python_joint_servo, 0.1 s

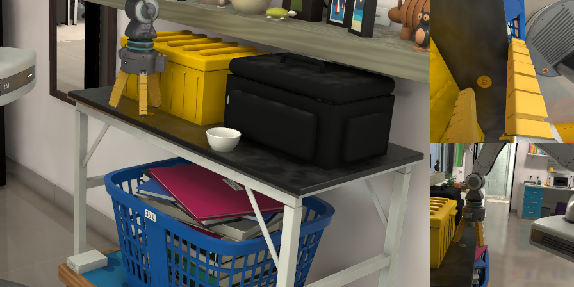R joints -41 53 106 22 74, 374 275 767, -1 -1 -100, -54 -84 1, 93. Torso joints 471. Camera 828 -1359 1230, -15 94 -30, 98 18 7
arm.servo_j([-0.718, 0.919, 1.849, 0.381, 1.287])
arm.gripper.move(0.093)
torso.move(0.471)

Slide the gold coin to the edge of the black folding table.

arm.servo_j([-0.718, 0.948, 1.833, 0.366, 1.266])
arm.gripper.move(0.092)
